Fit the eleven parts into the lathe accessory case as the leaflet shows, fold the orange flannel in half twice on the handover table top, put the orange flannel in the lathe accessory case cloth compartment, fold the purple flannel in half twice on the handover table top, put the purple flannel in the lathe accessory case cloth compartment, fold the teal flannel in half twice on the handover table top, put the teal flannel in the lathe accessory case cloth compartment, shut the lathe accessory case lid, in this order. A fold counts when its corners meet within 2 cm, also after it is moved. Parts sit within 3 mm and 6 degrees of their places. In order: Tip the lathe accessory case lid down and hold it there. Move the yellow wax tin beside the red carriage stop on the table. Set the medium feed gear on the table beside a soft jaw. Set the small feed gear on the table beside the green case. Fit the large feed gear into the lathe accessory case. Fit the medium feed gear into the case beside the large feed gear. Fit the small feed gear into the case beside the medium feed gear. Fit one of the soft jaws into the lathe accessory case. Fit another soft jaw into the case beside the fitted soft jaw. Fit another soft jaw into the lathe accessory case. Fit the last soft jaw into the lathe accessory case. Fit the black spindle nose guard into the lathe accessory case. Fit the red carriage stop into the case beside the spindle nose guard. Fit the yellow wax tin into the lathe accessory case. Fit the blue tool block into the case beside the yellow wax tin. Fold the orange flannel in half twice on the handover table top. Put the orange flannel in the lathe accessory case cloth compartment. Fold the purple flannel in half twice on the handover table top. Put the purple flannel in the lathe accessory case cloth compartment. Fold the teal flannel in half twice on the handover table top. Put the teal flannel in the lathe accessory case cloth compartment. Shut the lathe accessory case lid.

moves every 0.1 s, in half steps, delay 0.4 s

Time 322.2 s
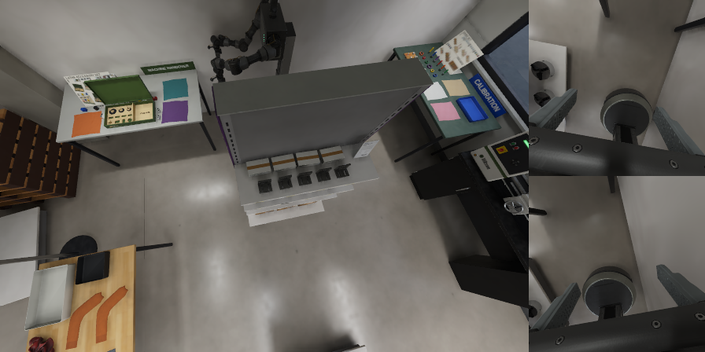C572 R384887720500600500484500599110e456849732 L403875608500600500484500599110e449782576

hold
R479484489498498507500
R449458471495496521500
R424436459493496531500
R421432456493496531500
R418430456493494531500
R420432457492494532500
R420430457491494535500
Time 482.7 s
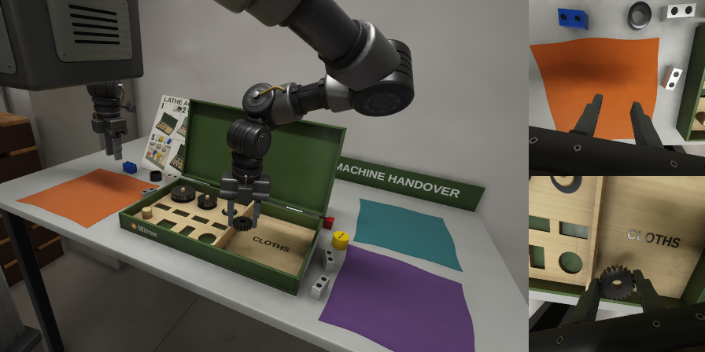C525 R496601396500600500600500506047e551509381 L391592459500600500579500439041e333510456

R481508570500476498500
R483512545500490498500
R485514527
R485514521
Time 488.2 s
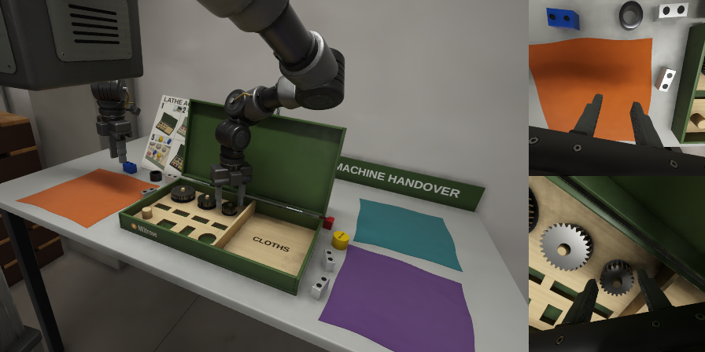C525 R486611432500600500590500543057e531514403 L395594458500600500579500439041e337508457

R544470461500508500500 L531508489e534494502
R563480451500516500496 L532510487e531504497
R579492443500520500500 L530512487e530510495
R586496442500522502494 L531510489
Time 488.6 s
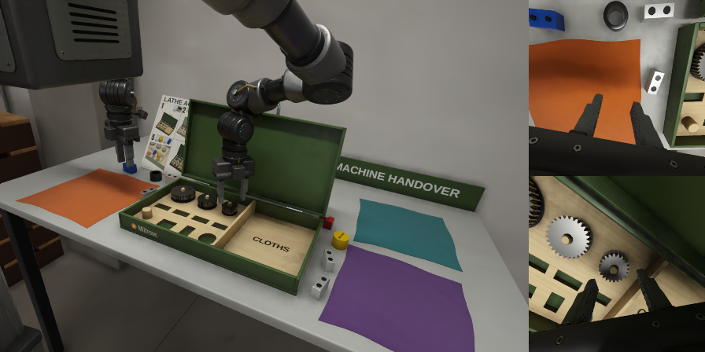C525 R488605430500600500590500543057e534511402 L401596456500600500579500439041e345505459

R588500441500522502500e562472418 L531510489
R588498441500522500500 L529510488
R588498441500522500500 L527512490
R588498443500524500495 L525514491
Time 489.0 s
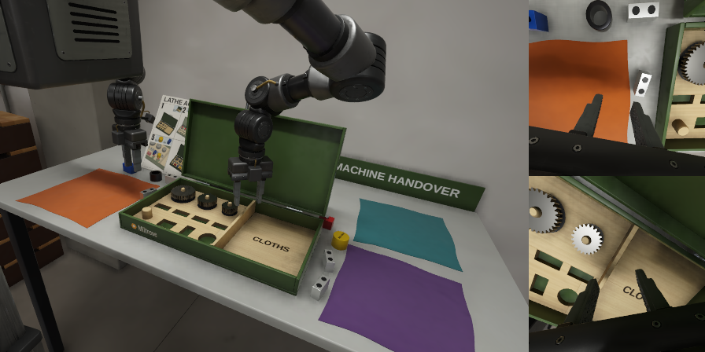C525 R501601420500600500594500533051e545506392 L408598453500600500579500439041e352505459

R588498441500524500500 L521516491
R586498442500522500500 L518518492
R588498441500522500500 L514522493
R588500443500522500496 L512524495
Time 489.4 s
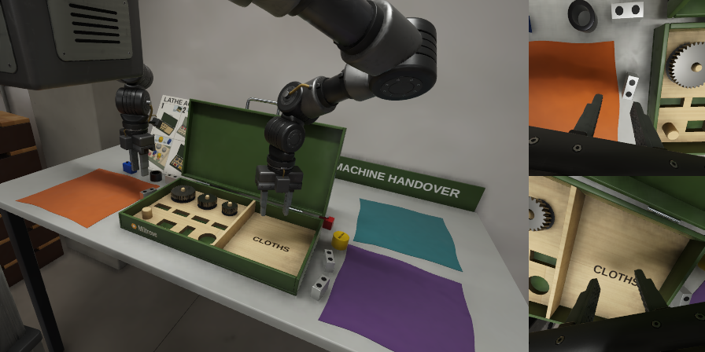C525 R519601408500600500598500517046e557501375 L414600451500600500579500439041e358507458

R578506449500520500500 L512524495
R565514458500516500500 L509522496
R548528472 L505514497
R532536485
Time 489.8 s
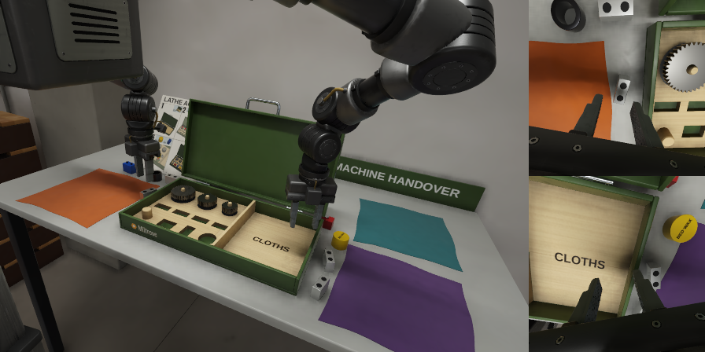C525 R537601396500600500600500501042e564495357 L417605450500600500580500439041e362510456

R518538492
R514534493
R507528496e497510514
R502524499 L500500500
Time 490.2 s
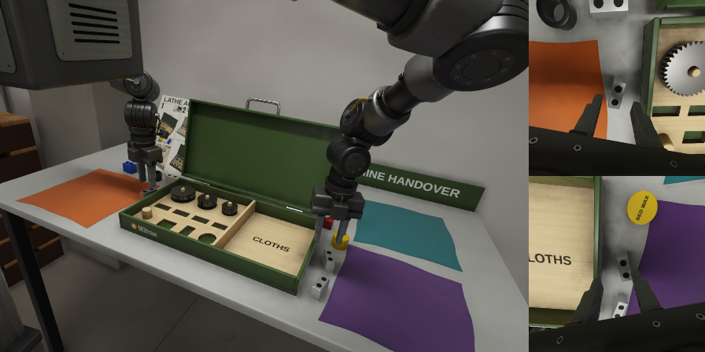C525 R550605388500600500600500492042e566491347 L419608449500600500580500439041e365512454

R500520502
R498520500
R500520500
R500518500
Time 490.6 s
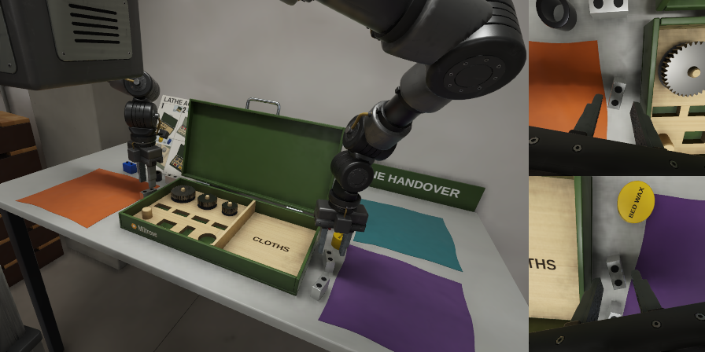C525 R552612387500600500600500492042e565494349 L419608449500600500579500439041e365513454

R500516500
R498514500
hold
hold
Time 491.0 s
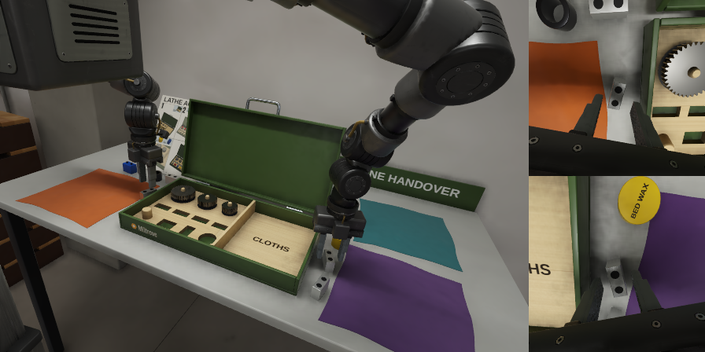C525 R552616387500600500600500492042e565497351 L419608449500600500579500439041e365513454

hold
L500508500
L500516500
L500522500
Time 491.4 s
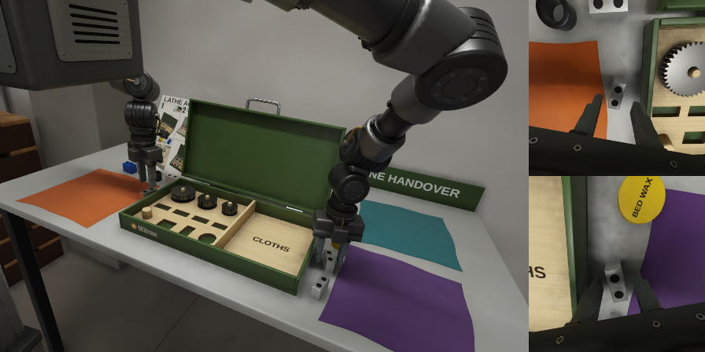C525 R552618387500600500600500492042e564499352 L419608449500600500579500439041e365513454

L500522500
R500500500 L498522500500502498500
L500520500
L498520501
L500518500
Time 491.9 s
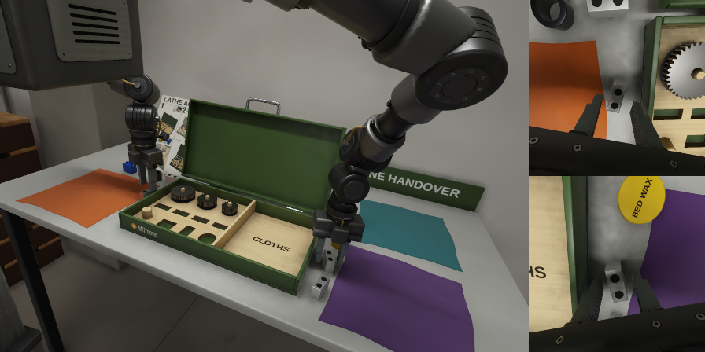C525 R552618387500600500600500492042e564499352 L419611449500600500579500439041e365514453

L500518500
L500514500e507500497
hold
hold
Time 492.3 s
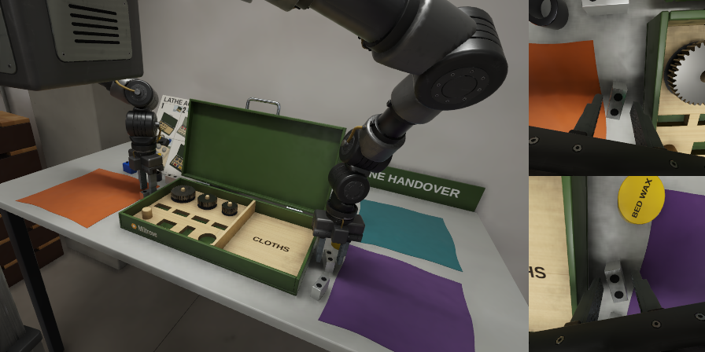C525 R552618387500600500600500492042e564499352 L419615449501600500579500439041e365517452

hold
R500500500500500500493 L500500498500500500493
hold
hold
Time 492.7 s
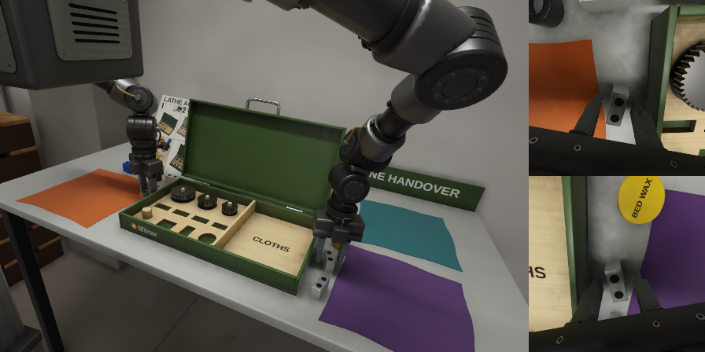C525 R552618387500600500600500492042e564499352 L419618449501600500579500439041e366517451

L498500500500500500493
R498498500500500500493
L498500500500500500493
R500498500500502500493 L500500500
L500500500500500500493
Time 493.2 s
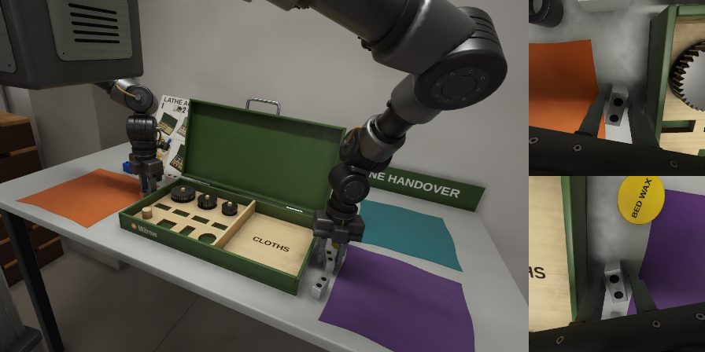C525 R552618387500600500600500492035e564499352 L419618449501600500579500439034e367517451

R500500500500500500493
hold
hold
hold
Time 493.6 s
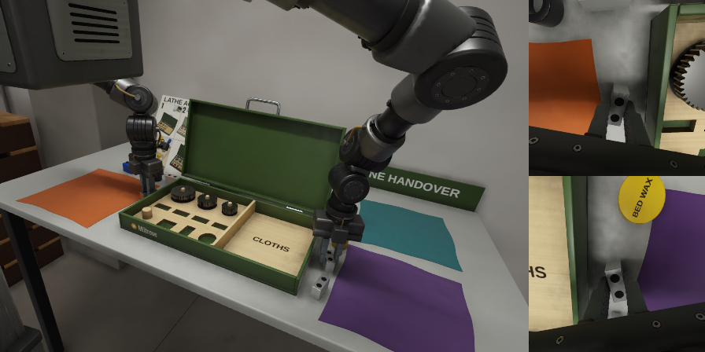C525 R552618387500600500600500492021e564499352 L419618449501600500579500439020e366517451

R500500500500500500493
R500498500500500500504 L500498500
R500490500 L500488500
R500476500 L500476502
R500454500 L500458502
R498436500 L500442500
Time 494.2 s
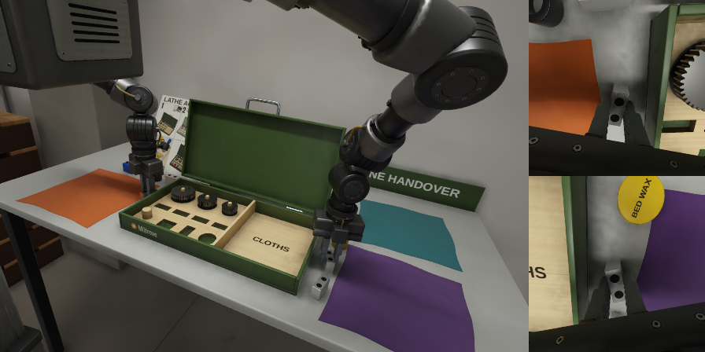C525 R552618387500600500600500492019e564499352 L419618449501600500579500439019e366517451

R496426499 L500428498
R494430501500496500500 L503430497500502500500
R485452505500484500500 L510450492500514502500
R473478510500470500500 L520474486498526501500
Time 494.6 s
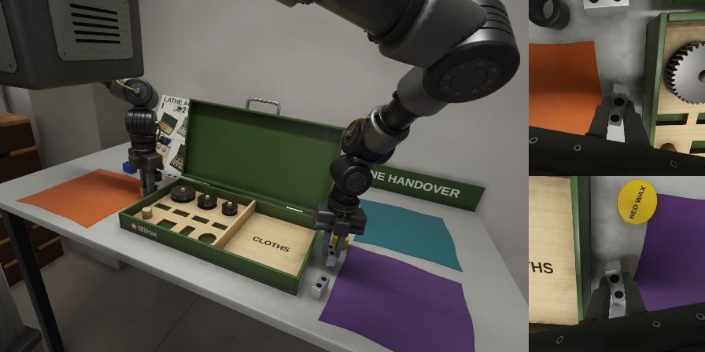C525 R552612387500600500600500492020e565496350 L419612449501600500579500439019e365515452

R464494514498462500500 L527490480498534500500
R462498514498460500500 L530496478500536500500e533488498
R462500514500462500500 L528498478500538500500e536488496
R462500514500462500500 L530498478500538500500
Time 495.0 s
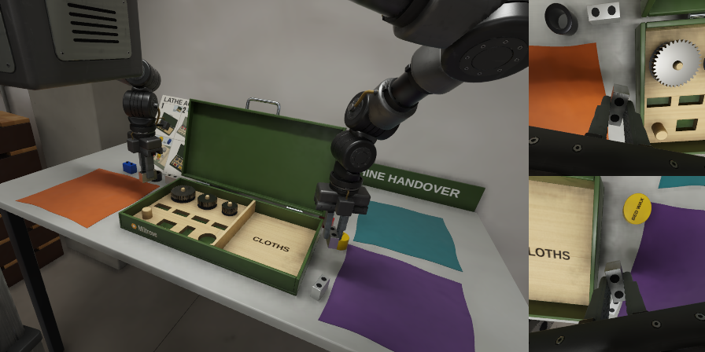C525 R550600388500600500600500499020e567488345 L420600448500600500575500434019e364508456

R462500514500462500500 L528500476500538500500
R462500514500460500500 L528500478500538500500
R462500514500460500500 L530500478500536500500
R462498514500462500500e495504530 L530500478500538498500
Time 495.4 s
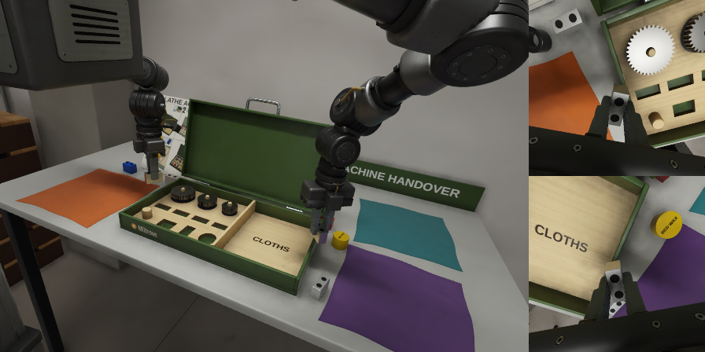C525 R542600391500600500596500527020e566490349 L427599444500600500555500417019e371506455

R460498511500462500500 L528500476500538498500
R462500512500462500500 L528498478500538500500
R460500511500460500500 L528498478500536500500
R462500514500460500500 L530498478500538500500
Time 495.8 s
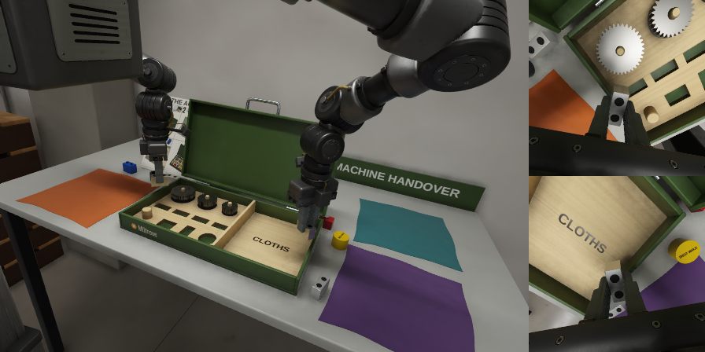C525 R535600393500600500585500552020e565493354 L433599439500600500532500405019e378505453

R462500514500462500500 L530500478500538500500
R462500514500462500500 L530498478500536500500
R462498514500460500500 L528500478500536500500e536486486
R464498512500464500500 L525500479500536500500
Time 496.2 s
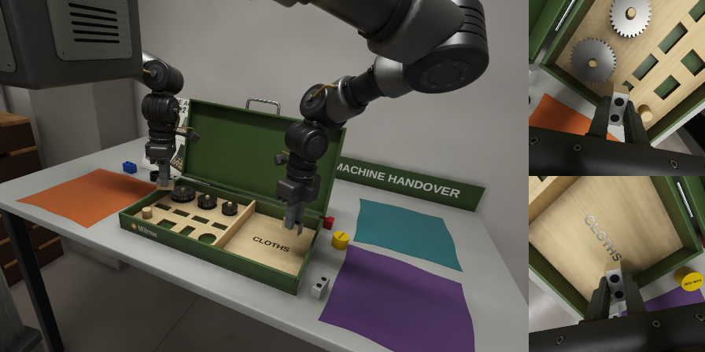C525 R527600396500600500567500574020e564495360 L439599435501600500505500400019e385504451

R477498509500478500500 L525506479500536500500
R491500504500492500500 L525510483500530498500
L518520486500518498500
L513528489
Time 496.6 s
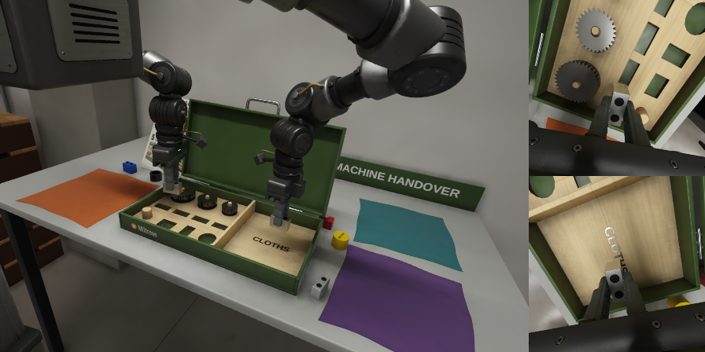C525 R519600399500600500545500590020e561497366 L445600431500600499479500402019e392502448

L513536489e512532476
R498498500 L510536492500500500500e506538475
L503532495e503534480
L503524497
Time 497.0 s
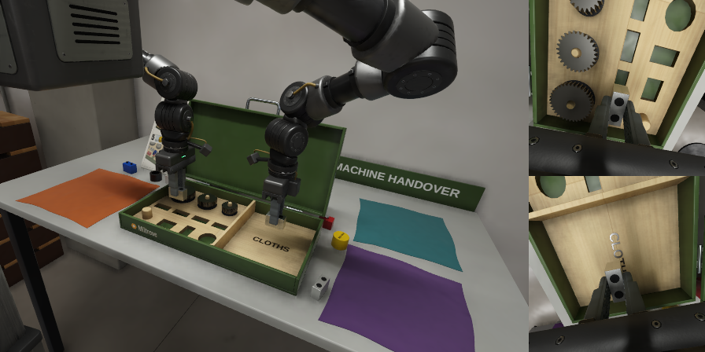C525 R517600399500600500539500592020e560498369 L449603427501600499462500408019e398502444

L500518498
L500514498
L500510500
hold
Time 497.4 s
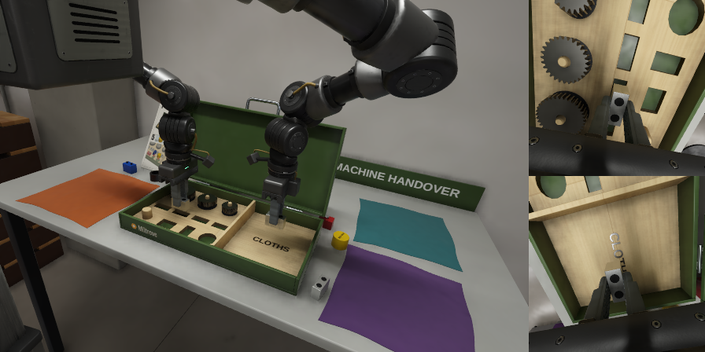C525 R517600399501600500539500592020e560498369 L451610426500600499462500408019e400509440

hold
hold
L498498500
L498500500
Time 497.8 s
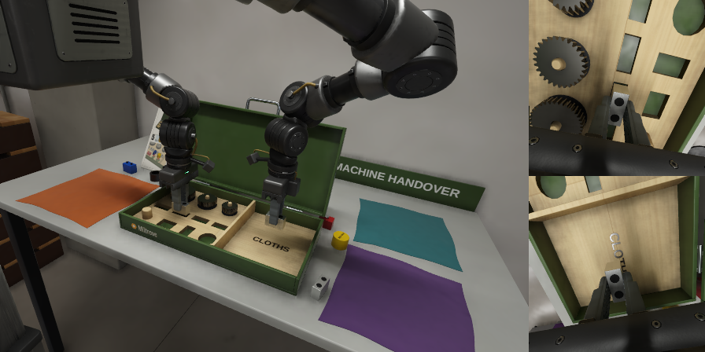C525 R517600399500600500539500592020e560498369 L451612426501600499462500408019e400511438

L498502500
L498504500
L499504498
L498506500
L500506500
L500504500
L500502500502500500500e499508496
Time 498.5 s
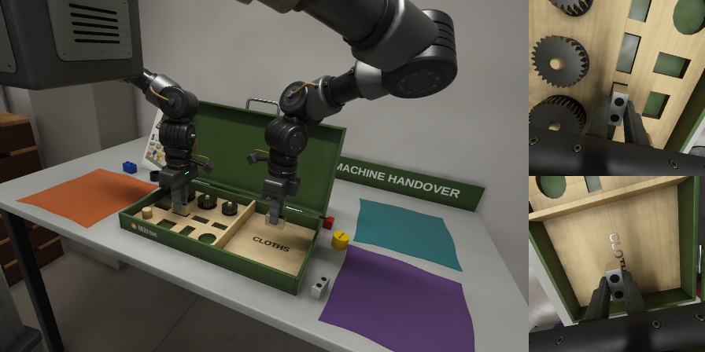C525 R517600399500600500539500592020e560498369 L451613426501600499462500408019e400512438

hold
hold
hold
L500502500
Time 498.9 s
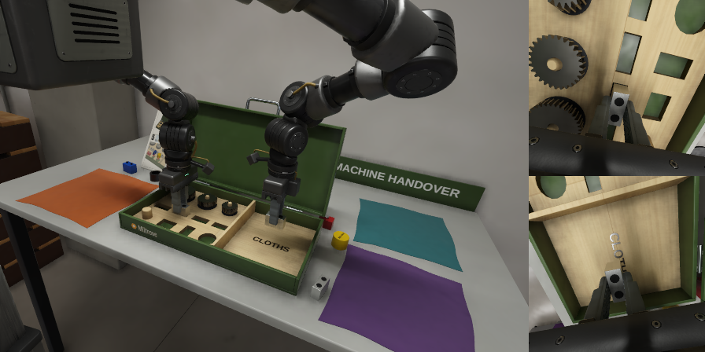C525 R517600399500600500539500592020e560498369 L451614425501600499462500408019e400512437

L500504500
L499506498
L499506498
L500508500
L500506500
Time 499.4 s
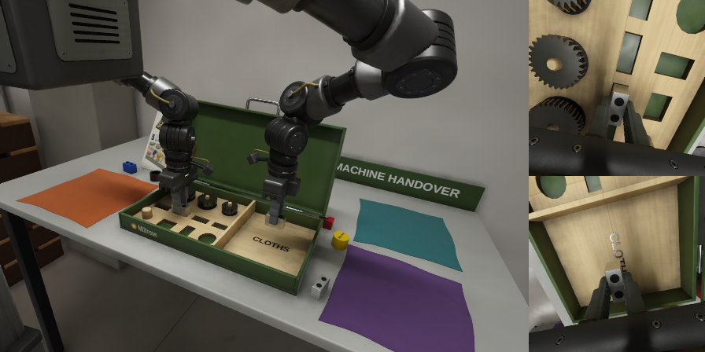C525 R517600399500600500539500592020e560498369 L451614426500600500462500408019e400513437

L498504500
L498502500
hold
hold
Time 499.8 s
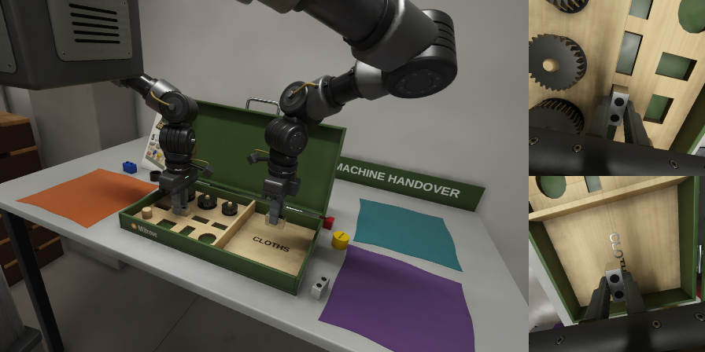C525 R517600399500600500539500592020e560498369 L451616425500600500462500408019e400514436

L498502500500500500517
hold
hold
hold
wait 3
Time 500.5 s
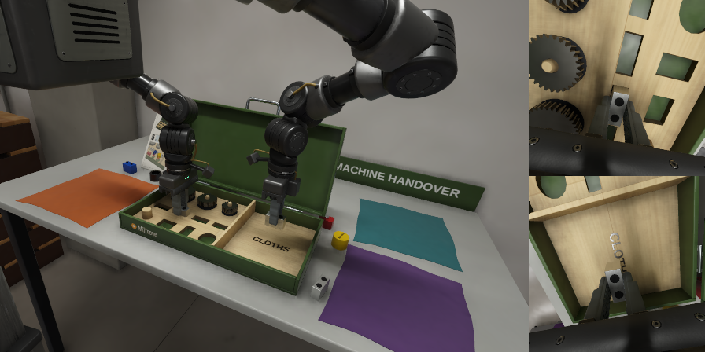C525 R517600399500600500539500592020e560498369 L451616425501600500462500408022e400515436

hold
L500492500
L500482500
L500478500
L500476500
L496470501
L491460504
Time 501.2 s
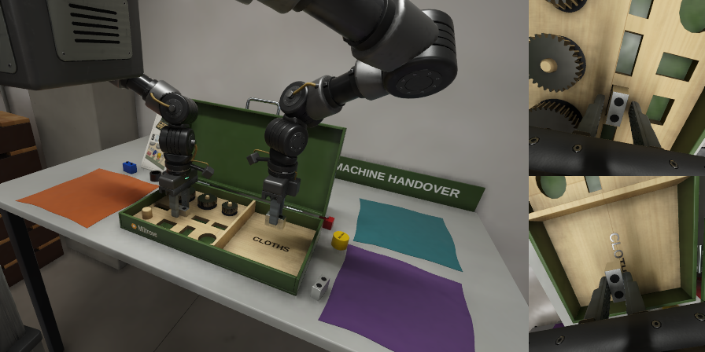C525 R517600399500600500539500592020e560498369 L451616425501600500462500408036e400514436

L483452510
L475450521499500498500
L456464539496500493500
L437482557493500486503
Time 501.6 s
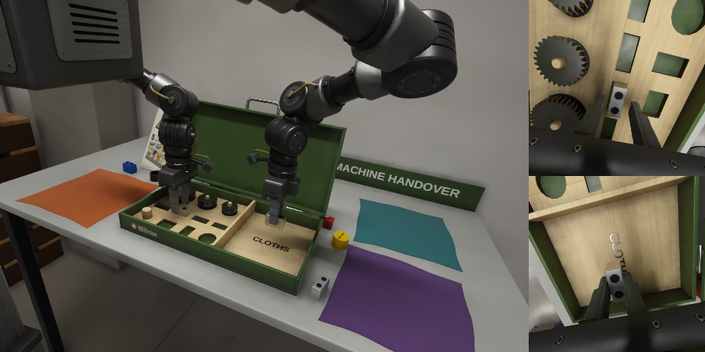C525 R517600399500600500539500592020e560498369 L451611425501600500462500408036e399512439

L426492569492498484500
R493498503 L426496571492498484500e379488550
R466498513 L425496573493498484500e382484540
R437500524 L428496569493498484500e382486530
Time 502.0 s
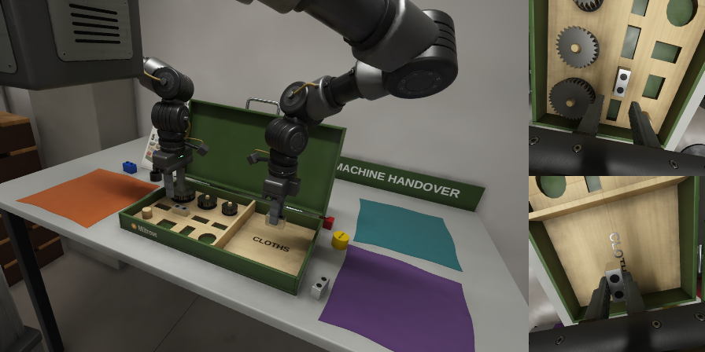C525 R517600399500600500539500592020e560498369 L446602429503600499461500408036e391507447

R418500532500498500500 L426494571494498482500e382488521
R414500533 L428496571492498482503
R414498533 L444496573493498484500
R416500532498500500500e442522581 L465498570495498488500
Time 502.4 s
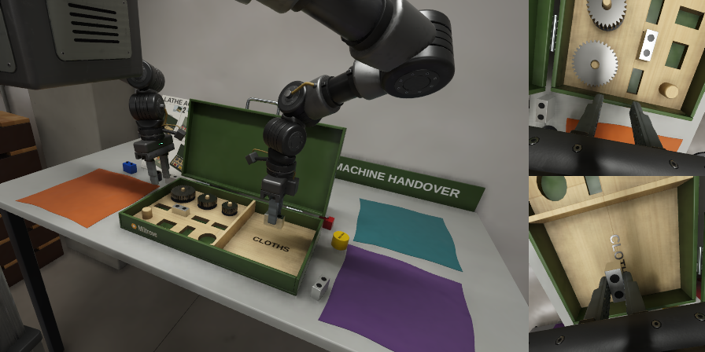C525 R515600400500600500539500592020e559499371 L431600444514599494463500407039e367504457

R418500532e438518580 L498502567497500493500
R421502531e435516573 L523506567
R421502531e431506574 L542506567
R425504530e432500570 L544506564
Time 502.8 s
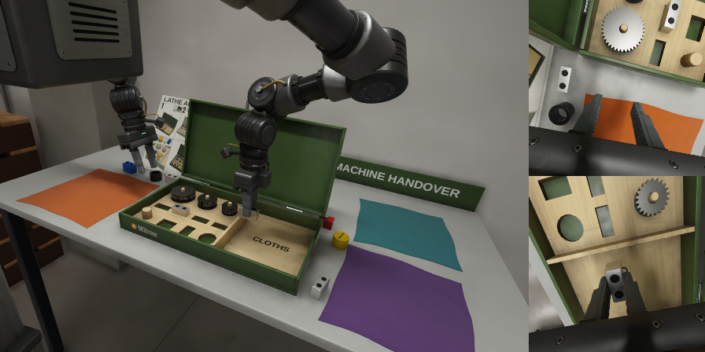C525 R498600407500600500538500592020e550505386 L417600458526596490464500407042e345502460

R437510524e445506551 L539512550
R453518518e456516529 L529516534
R467524511e468520513 L519520515
R475528509e473520508 L512524503
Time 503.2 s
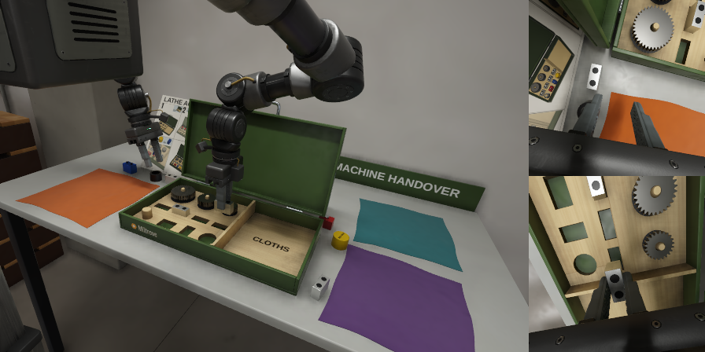C525 R481600413500600499538501592020e536508402 L419600472529595488464500407042e351501460

R478530507 L509528496
R477530509 L507526496
R484524508 L504516499
R491520504 L500506498
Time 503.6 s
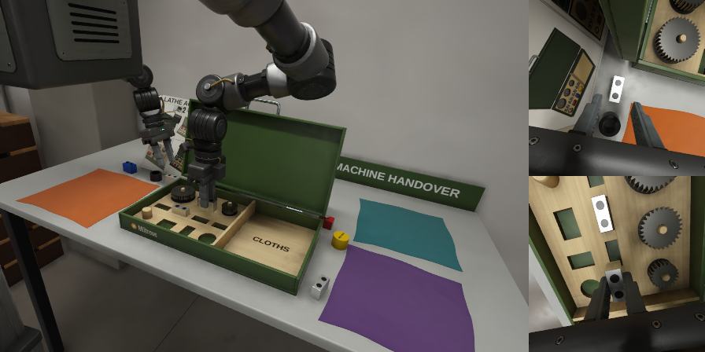C525 R471603417501600499538501592020e526511410 L426603480529595488464500407042e363503458

R498516500
R500514498
hold
hold
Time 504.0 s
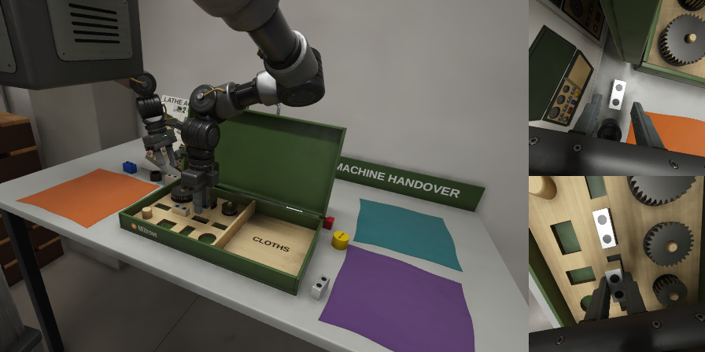C525 R467610419501600499538501592020e521515411 L427608480529595489464500407042e366507456

hold
R500500500
R500500502501500502500
R500502500
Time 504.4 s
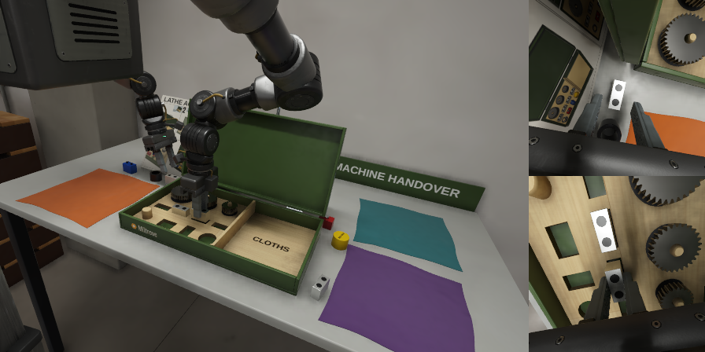C525 R466612419501600499538500592020e520517410 L427608480529595489464500407042e366507456

R500504500
R500506500
R498506500
R498506500
R500504500
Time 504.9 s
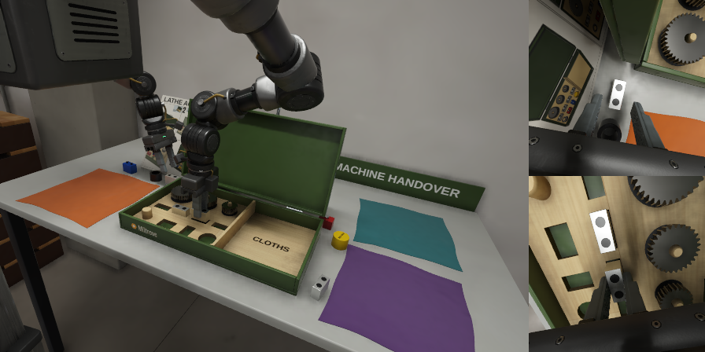C525 R466613419500600500538500592020e521517409 L427608480529595489464500407042e366507456

R500502500
hold
R500500500
hold
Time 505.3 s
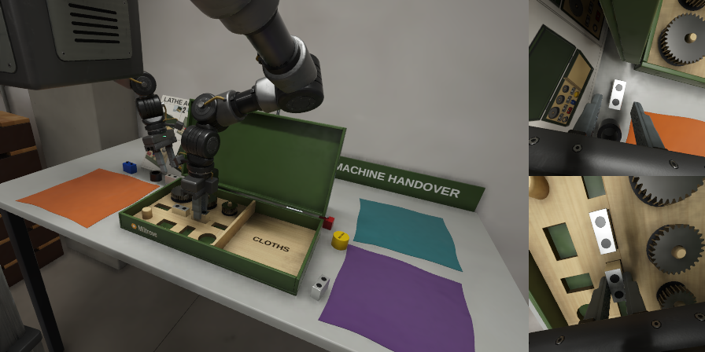C525 R466614419499600500538500592020e521518409 L427608480529595489464500407042e366507456

hold
R500502500
R500504500
R500506498
R500506500
R500506500
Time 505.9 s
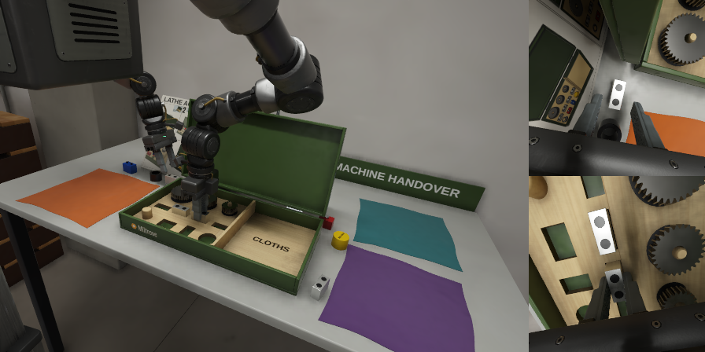C525 R466614419499600500538500592020e521518409 L427608480529595489464500407042e366507456

R498506500
hold
hold
hold
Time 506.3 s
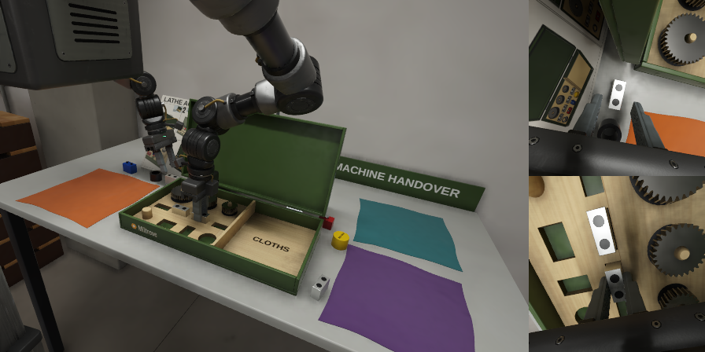C525 R466616419499600500538500592020e521518408 L427608480529595489464500407042e366507456

R500500500
hold
L500500500
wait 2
R500500500500500500517
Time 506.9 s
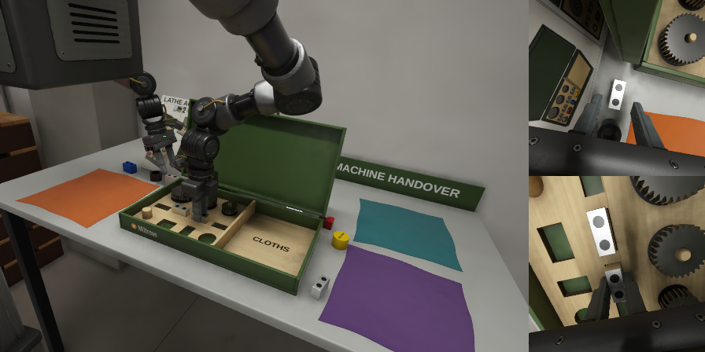C525 R466616419500600500538500592020e520519408 L427608480529595489464500407042e366507456

hold
hold
hold
hold
hold
